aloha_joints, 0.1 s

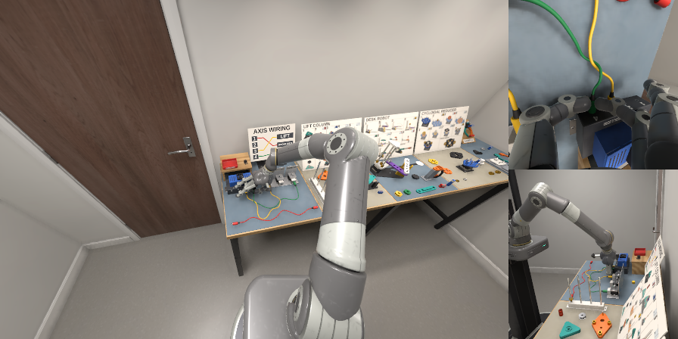R joints 20 54 35 94 -16 48 -110, 622 169 870, -8 43 -90, -21 87 44, 5, tips 0 -16 158, 30 95 176, 0 12 160, -30 98 175. Torso joints 782. Camera 20 157 1654, 71 0 -71, 1 -100 0
[0.357, 0.937, 0.617, 1.642, -0.278, 0.846, -1.924, 0.03, 0.000, -0.016, 0.158, 0.030, 0.095, 0.176, 0.000, 0.012, 0.160, -0.030, 0.098, 0.175, 0.782]

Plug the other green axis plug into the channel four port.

[0.347, 0.949, 0.614, 1.609, -0.284, 0.861, -1.927, 0.00, 0.000, -0.002, 0.148, 0.030, 0.096, 0.176, 0.000, -0.010, 0.145, -0.030, 0.098, 0.175, 0.782]
